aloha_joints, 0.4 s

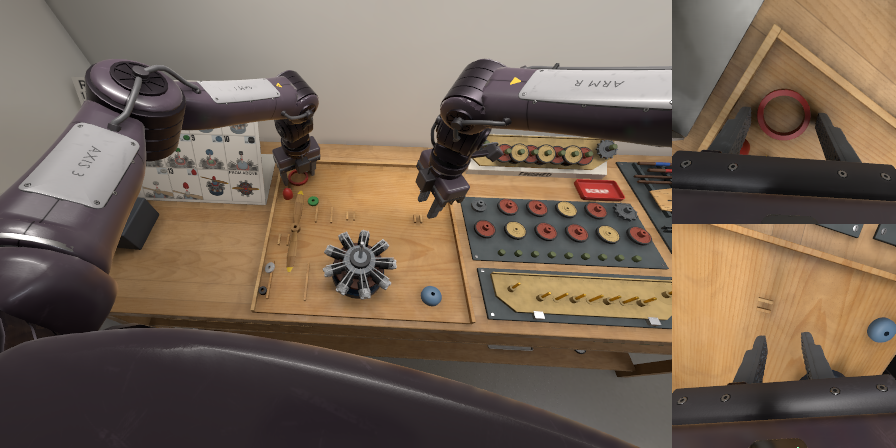R joints 106 17 -124 83 -62 19 36, 541 -97 121, 0 0 -100, -87 -50 0, 37. L joints 87 21 -120 53 -60 6 -13, 637 244 25, 12 10 -99, 64 -76 0, 70. Torso joints 773. Base. Head 13 58. Camera 125 16 649, 52 12 -85, 23 -97 0
[1.511, 0.362, -2.088, 0.917, -1.055, 0.112, -0.226, 0.64, 1.850, 0.291, -2.171, 1.445, -1.079, 0.325, 0.635, 0.33, 0.773, 0.000, 0.000, 0.000, 0.228, 1.008]

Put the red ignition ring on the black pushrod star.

[1.511, 0.361, -2.088, 0.916, -1.056, 0.113, -0.226, 0.37, 1.850, 0.291, -2.171, 1.444, -1.079, 0.325, 0.634, 0.33, 0.773, 0.000, 0.000, 0.000, 0.227, 1.008]
